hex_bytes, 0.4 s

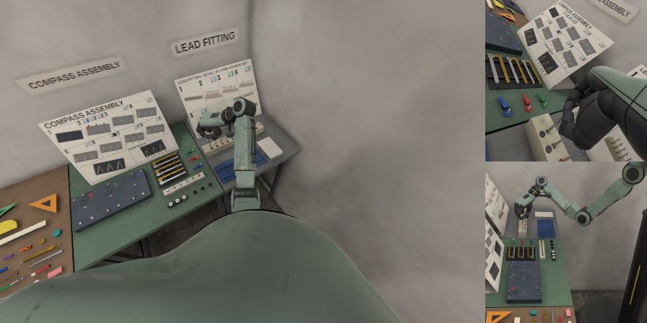R -166 627 561, -23 97 5, -92 -24 30, 0, tips 21 50 127, 26 61 129, 8 54 76, -14 52 67. Base. Head 14 56. Camera 1531, 0 83 56, 100 0 0

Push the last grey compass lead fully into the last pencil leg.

7E47DF7F7800800800FFF800800800800800800800800800800800800800800800800800
